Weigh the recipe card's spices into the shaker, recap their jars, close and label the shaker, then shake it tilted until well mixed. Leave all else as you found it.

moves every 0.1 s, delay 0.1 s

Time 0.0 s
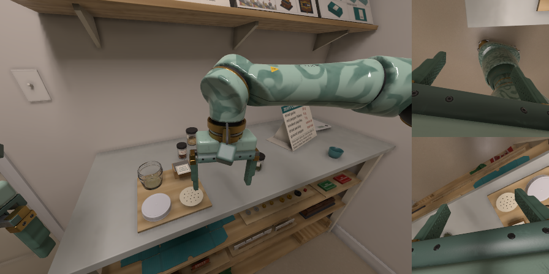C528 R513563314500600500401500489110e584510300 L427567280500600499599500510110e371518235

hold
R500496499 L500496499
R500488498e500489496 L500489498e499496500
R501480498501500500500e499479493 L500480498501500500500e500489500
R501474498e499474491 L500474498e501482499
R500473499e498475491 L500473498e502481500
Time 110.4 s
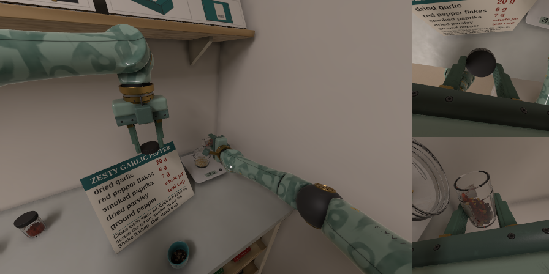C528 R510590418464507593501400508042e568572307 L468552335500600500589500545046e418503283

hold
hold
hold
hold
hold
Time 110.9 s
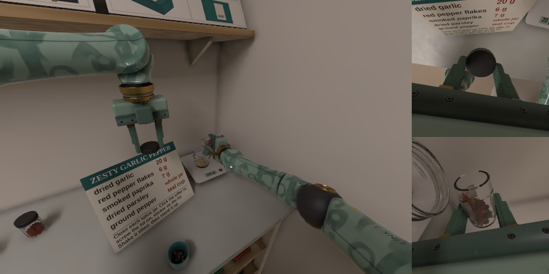C528 R510590418464507593501400508042e568572307 L468552335500600500589500545046e418503283

R498499499503500493500
R497499499505499486500
R496499499507499483500
R496499498507498483500
R495498498507498484500
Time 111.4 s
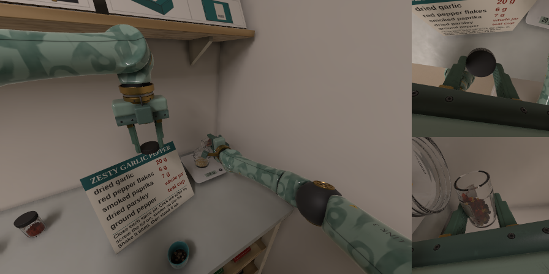C528 R509590418464507593482402500042e567570308 L468552335500600500589500545046e418503283

R496496498506499486500
R499498499501500496500
R503501500496501508500e501500500
R505502501494501514500
R504500500495501514500
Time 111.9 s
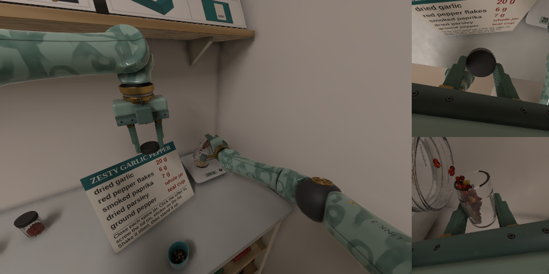C528 R508590418464507593473404497042e567569308 L468552335500600500589500545046e418503283

R502499500497501509500
hold
R500499499500500501500
hold
hold
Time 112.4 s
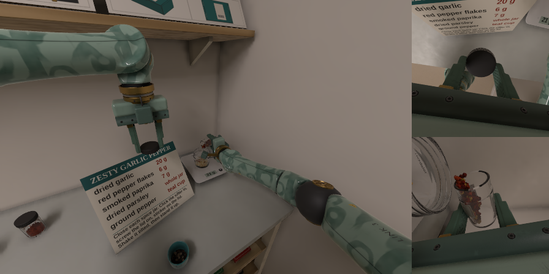C528 R509590418464507593486401502042e567571307 L468552335500600500589500545046e418503283

hold
hold
R499499499502500495500
R497499499504499489500
R496498498505499487500
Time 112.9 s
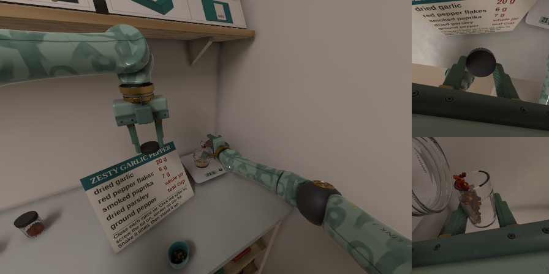C528 R509590418464507593481402500042e567570308 L468552335500600500589500545046e417503283

R496496498505499487500
R496495498505499487500
R496495498505499488500
R499499499501499498500
R503503500496500509500
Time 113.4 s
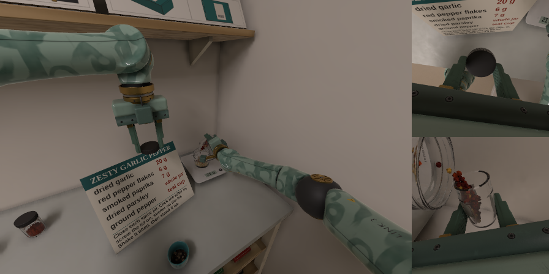C528 R507589418464507593460409491042e567567309 L468552335500600500589500545046e418503283

R505503501494501515500
R505501501494502515500
R503501500497501509500
hold
R500499499500500501500
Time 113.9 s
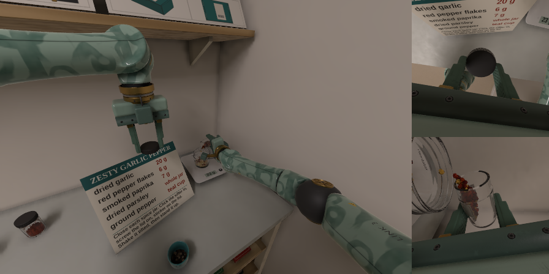C528 R509591418464507593479402499042e567570308 L468552335500600500589500545046e418503283

hold
hold
hold
hold
hold
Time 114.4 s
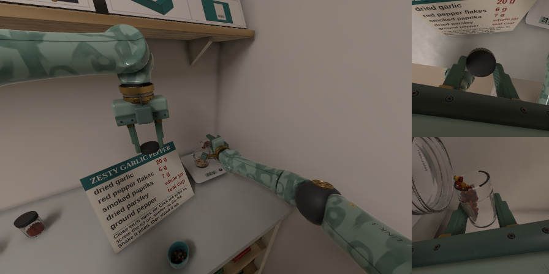C528 R509591418464507593480402499042e567570308 L468552335500600500589500545046e418503283

hold
hold
R498498499503500493500
R496496498506499486500
R495494498507498484500
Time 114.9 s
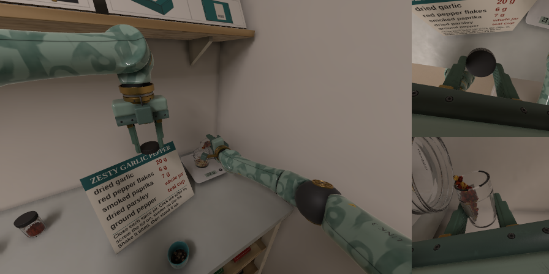C528 R508590418464507593473404497042e567569308 L468552335500600500589500545046e417503283

R496495498506499486500
R499498499501500497500e500493502
R502502500496501508500
R505503501494501514500
R505503501494501515500
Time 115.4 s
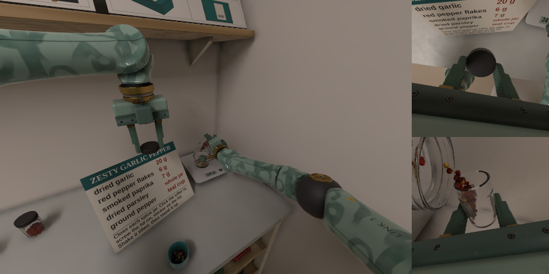C528 R508589418464507593465407493042e567567309 L468552335500600500589500545046e418503283

R504501500496501510500
hold
hold
hold
hold
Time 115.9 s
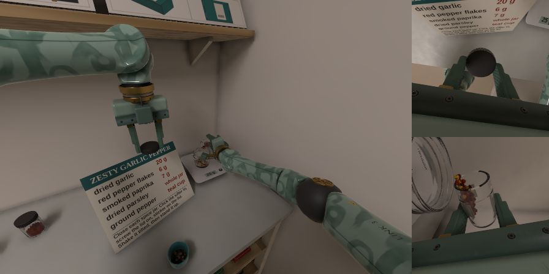C528 R509590418464507593479402499042e567569308 L468552335500600500589500545046e418503283

hold
hold
hold
hold
hold
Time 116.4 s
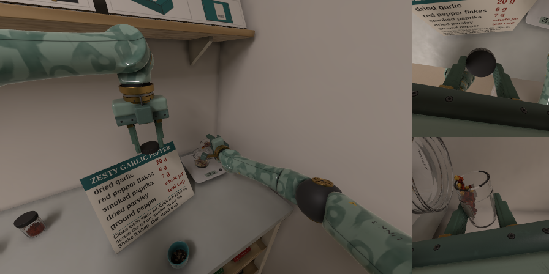C528 R509590418464507593478402499042e567569308 L468552335500600500589500545046e418503283

hold
R499499499501500499500
R498498499502499495500
R497498499503499492500
R497496498504499490500
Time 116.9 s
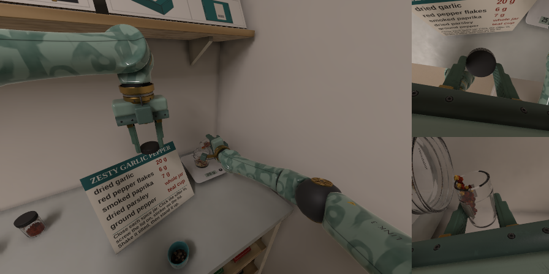C528 R508590418464507593475403498042e567569308 L468552335500600500589500545046e417503283

R497496498504499491500
R501499500500500499500
R503503500496501509500
R505502500495501515500
R505499501495501515500
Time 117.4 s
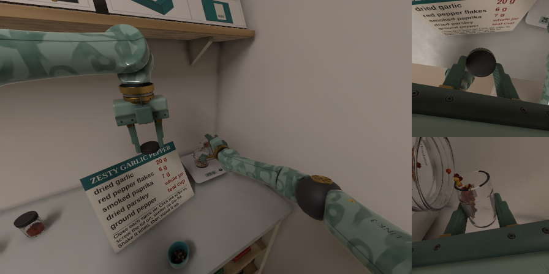C528 R508590418464508593471404496042e567568308 L468552335500600500589500545046e418503283

R503499500496501509500
hold
hold
hold
hold
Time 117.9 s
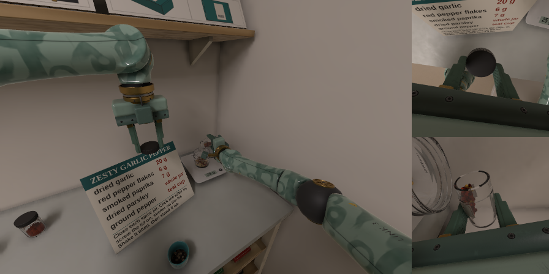C528 R509590418464507593485401502042e567570308 L468552335500600500589500545046e418503283

hold
R499498499
hold
hold
hold
R499499499503499494500
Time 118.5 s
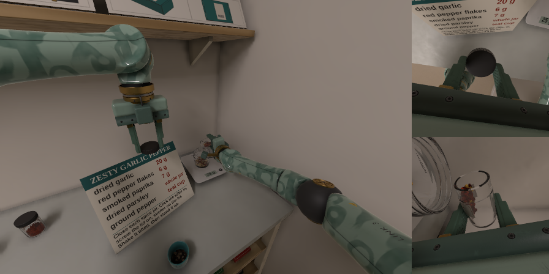C528 R509590418464507593484401502042e567570308 L468552335500600500589500545046e418503283

R497499499506499487500
R495497498507499484500
R496495498505499487500
R500498499501500497500
R503502500496501509500
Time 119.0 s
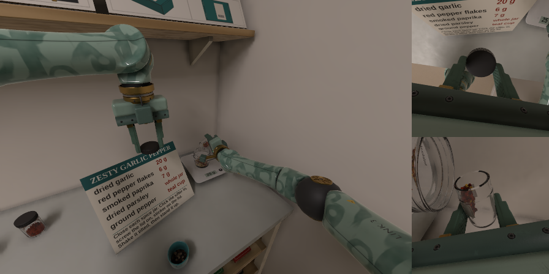C528 R508589418464507593465407493042e567567308 L468552335500600500589500545046e418503283

R504503500494501515500
R504500501494501515500
R503499500497501509500
hold
R500499499500500500500
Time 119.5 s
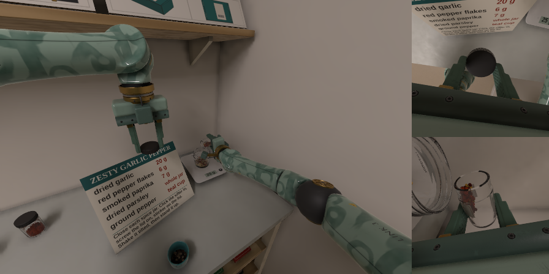C528 R509590418464507593484401501042e567570308 L468552335500600500589500545046e417503283

hold
hold
hold
R498499499503499493500
R496498498506499487500
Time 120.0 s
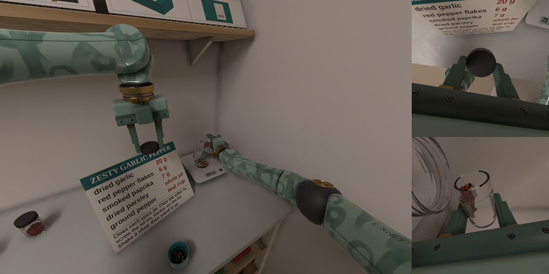C528 R509590418464507593484401501042e567570308 L468552335500600500589500545046e417503283

R495496498507499483500
R496495498506499485500
R499498499501499496500
R503502500496500509500
R505503501494501515500e501505498
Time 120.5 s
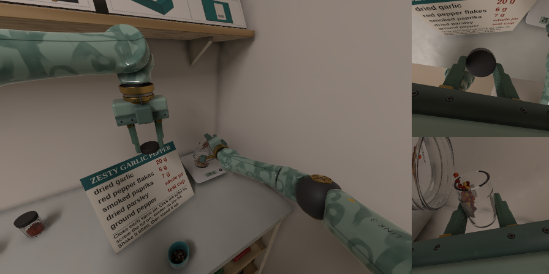C528 R508589418463507593466406494042e567568308 L468552335500600500589500545046e418503283

R505500501495502515500
R502499500497501509500
R501500499
hold
hold
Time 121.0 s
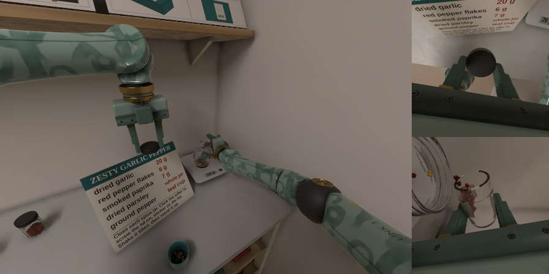C528 R509590418464507593482402500042e567570308 L468552335500600500589500545046e418503283

hold
hold
hold
hold
hold
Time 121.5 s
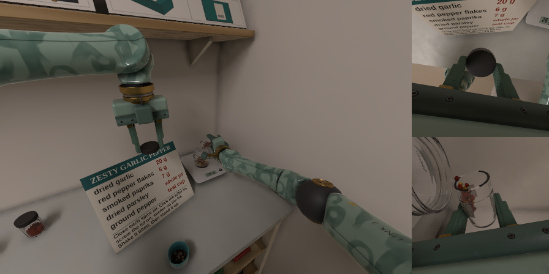C528 R509590418464507593482402500042e567570308 L468552335500600500589500545046e418503283

R501498499498500505500
R502498500496501509500
R503498500494501513500
R503497500494501516500
R503496499494502517500
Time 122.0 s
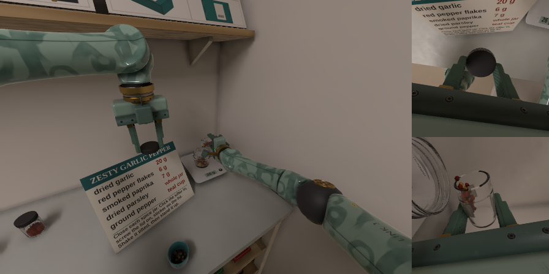C528 R510590418463507593494400505042e568570308 L468552335500600500589500545046e417503283

R503495498493502518500
R501494497493501518500
R500494494494501517500
R498495490494501517500
R496496486494501517500
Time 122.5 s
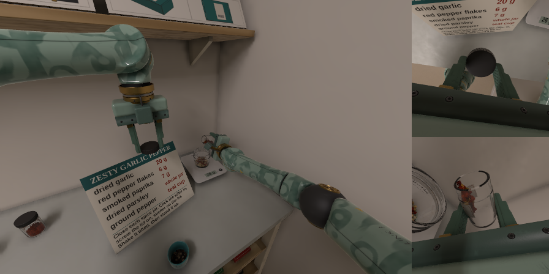C528 R511588417464506593529406518042e571573306 L468552335500600500589500545046e418503283

R493497481494501518500
R491498477494502518500
R489498474494501517500
R487499471494501518500
R486499469495501518500
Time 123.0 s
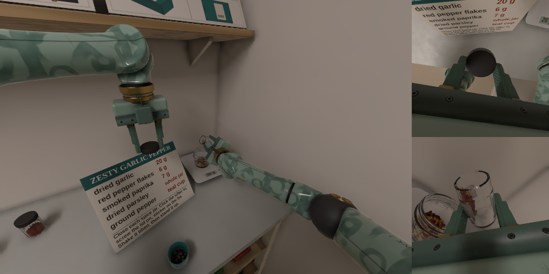C528 R506587406463506593557423527042e577580302 L468552335500600500589500545046e418503283

R485498467495501517500e504517490
R483499465495501517500e502516489
R481500463494501518500
R480499461494501518500
R479499460495500518500
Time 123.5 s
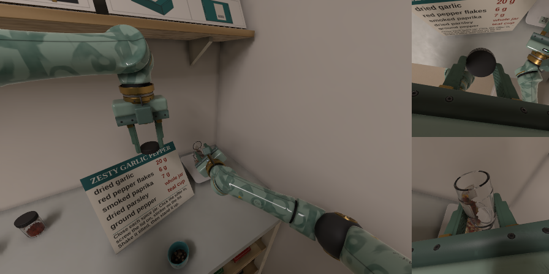C528 R497588388464504593579449533042e578590296 L468552335500600500589500545046e417503283

R478499457495500518500
R477497456494501517500
R477495456492502516500e484518486
R477495457490501514500e482515489 L501500499
R478497460487501511500e480511492 L508507504
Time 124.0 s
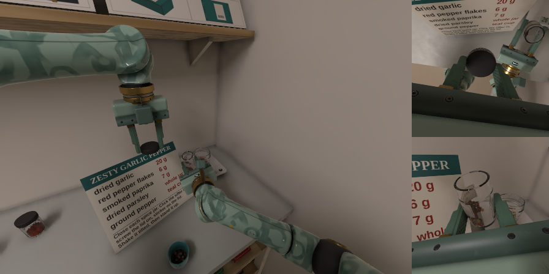C528 R486587365464504593591480536042e571600288 L468552335500600500589500545046e418503283

R481498465485502507500e479506495 L515515510
R485499471485502505500e480502498 L521522515
R488500477487501504500 L524526517
R492500486492500502500 L523528515
L519527513
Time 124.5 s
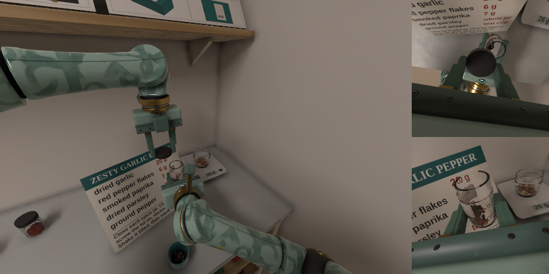C528 R478587350465521591593499536042e563602286 L476561340500600499589500545046e426509289

L511522507501500500500
L504516502
L500508500
R500499499
hold
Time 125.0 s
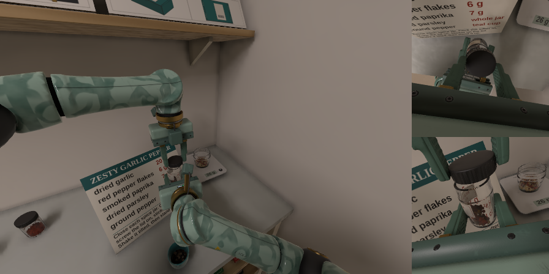C528 R477587349464524590593500537042e562602287 L481571344500600500589500545046e430515292

hold
hold
hold
L498502497
L496505495
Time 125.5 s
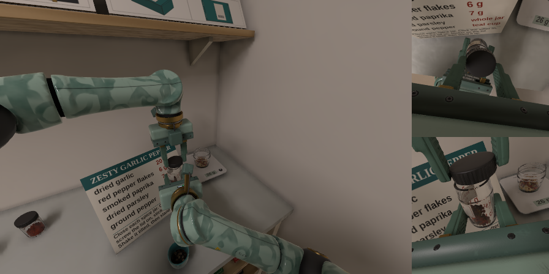C528 R477587349464524590593500537042e562602286 L481571344500600500589500545046e429515292

L496507496
L498508498500502500500
L500506500500511500500
L500502500500523501500
L501500499500537499500
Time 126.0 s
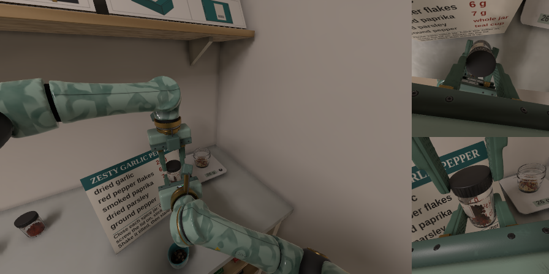C528 R477587349465524591593499537042e562602287 L480575343499600500594501535046e428517293

L500500499500548499500
L500501499499553499500
L501501499499554499500
L502501499499555499500
L502501499499555500500
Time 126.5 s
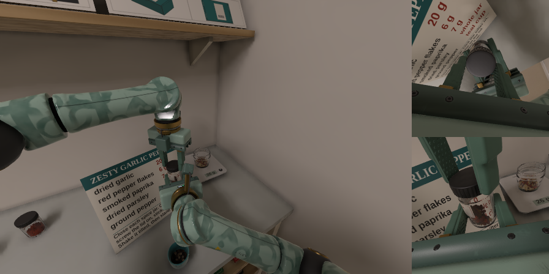C528 R477587349465524590593501536042e562602286 L480574343499600501586501448046e425526295

L502501498499554500500
L502502498498554500500
L502502497498554500500
L502502497498555500500
L502502497498555501500
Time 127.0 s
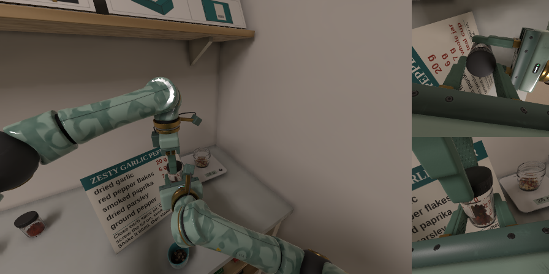C528 R477587349464524590593502536042e562603286 L480574343500600501504501400046e425535297

L502502496498555501500e506522503
L502502496498555501500
L502503496498555501500
L502503497498555501500e504506501
L501503497498555501500e502499501
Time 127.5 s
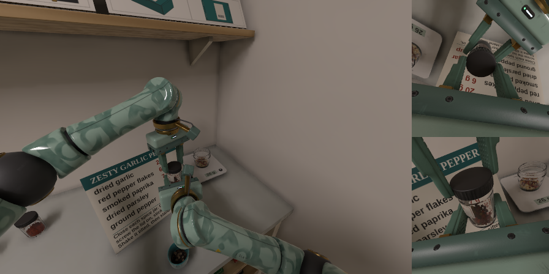C528 R477587348464523590593501537042e562603286 L480574343501600502424502435046e427543298

L501502496498555501500e502500501
L500502496498555501500e502501501
L500502497498555502500e501500500
L500502497499553501500e500500500
L499502497499545501500e500500500
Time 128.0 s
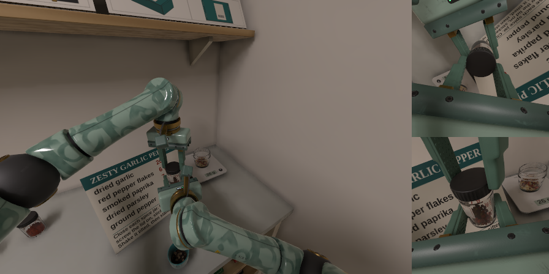C528 R477587348464523590593500537042e562602286 L480574343501600501408500538046e428544298

L499502497499537501500e499498500
L499502498499530501500
L498502498499524501500
L498502498499520501500e500502500
L498502498499518500500e497499499
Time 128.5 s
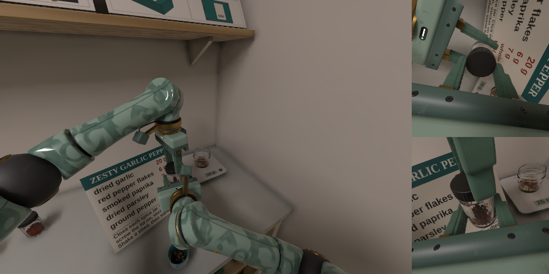C528 R476587348465523591593498537042e561602286 L481575343500600500444500583046e428544298

L498501498500516500500
L498501498500514501500
L498502498499511501500
L498502498499509501500
R500499499500499500500 L500499499500499500500
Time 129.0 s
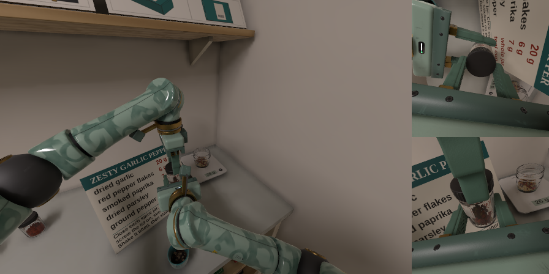C528 R477587348467523591594498534042e561602286 L481575343500600500460500592046e428544298

hold
hold
hold
hold
R500499500500500500536
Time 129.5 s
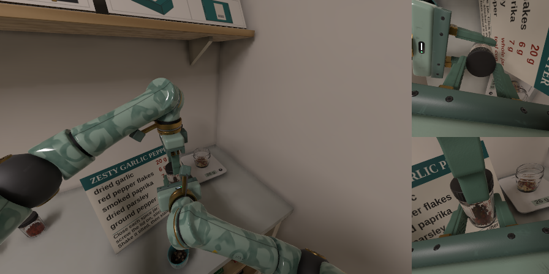C528 R477587348466523591594498535042e561602286 L481575343500600500459500591046e428544298

hold
hold
R500500499
R500499497
R504496487
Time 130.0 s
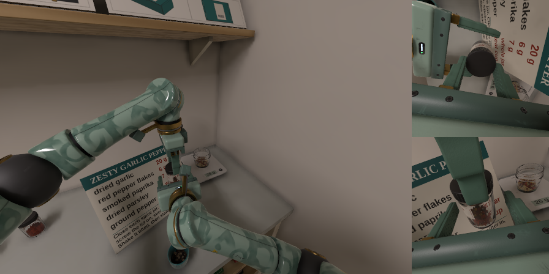C528 R477587348466523591594498535078e561602286 L481575343500600500460500592046e428544298

R510492475501500500500 L500497499
R516487469504499502500 L498488498
R520481471507498504500e520506492 L494479495
R520476482511497506500e525503495 L483477487
R519474493514497507500e528500496 L472481478500499500500e462479487
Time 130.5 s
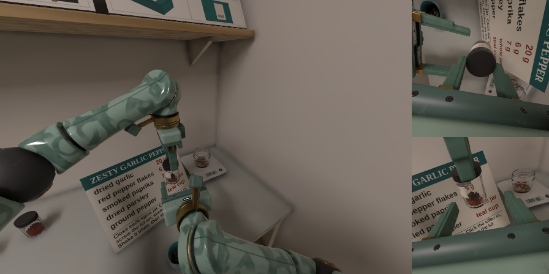C528 R485579336463513592593499538078e569605283 L477568340500600501460499591046e424539297

R518474499515496508500 L463487473500498500500
R518473500515496508500 L459491470
R519474501515496508500 L459495469499499500500
R520474501516496508500 L459498469499499500500e456490472
R519474499516496508500 L459499469
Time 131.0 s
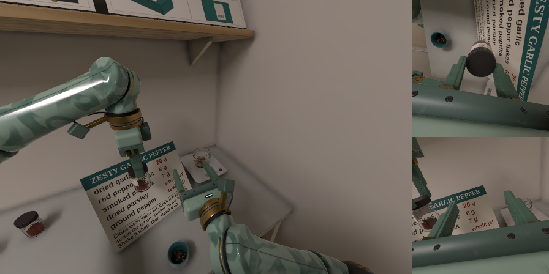C528 R494567336457486589590501544078e582604281 L459565327500600501458499591046e404534288

R519473499516496508500 L459499469499499500500
R519474499515496508500 L464499472
R519475499515496508500 L471499478499499501500
R518478499514496507500 L483499487
R515482500512497506500
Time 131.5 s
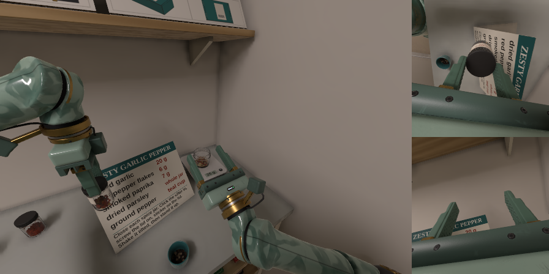C528 R504552335455453576586500551078e596601277 L440565314500600501456499590046e385532272

R508490500 L500500499500500500500
R503496500
R500498499501500500500
R500499499
L500499500
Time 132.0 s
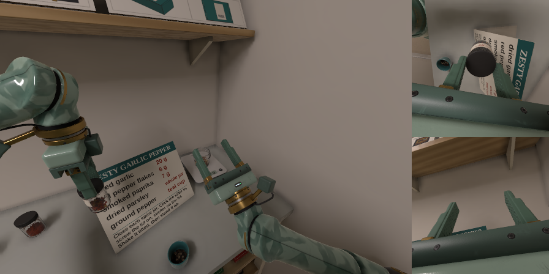C528 R507549335455448572585500552078e598600277 L440565313500600501456500590046e384533272

hold
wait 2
B499502501
B498508506
B495516512
R497499499500500500500 B492525518
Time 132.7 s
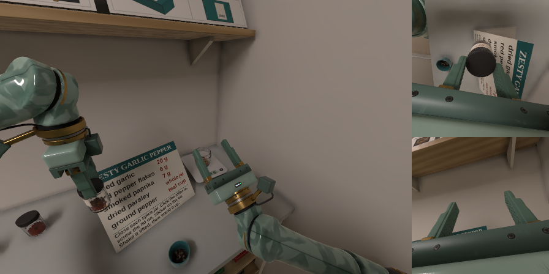C528 R506549335455447572585500552078e595600276 L440564313500600500456499590046e382533270

B489533523
B487538528
B486543531
B485546533
B484547534
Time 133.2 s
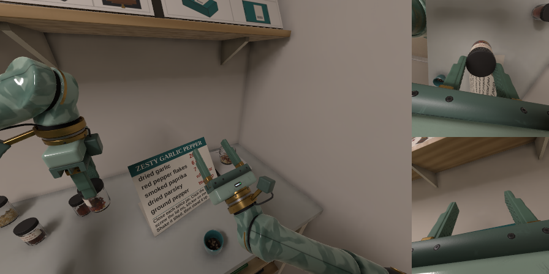C528 R506549335455447572585500552078e594600277 L440565313500600501456500590046e381533269

B484546534
B485545532
B487541529
B489534525
B491526520
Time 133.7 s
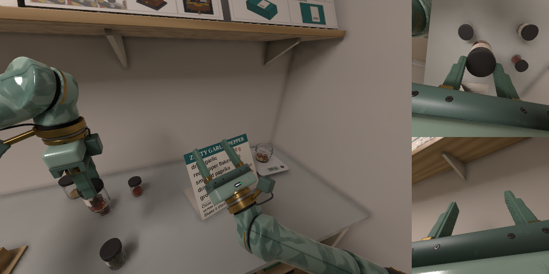C528 R507549335455448572585500552078e596600277 L440565314500600501456500590046e383533270

B494519514
B497510507
hold
hold
hold
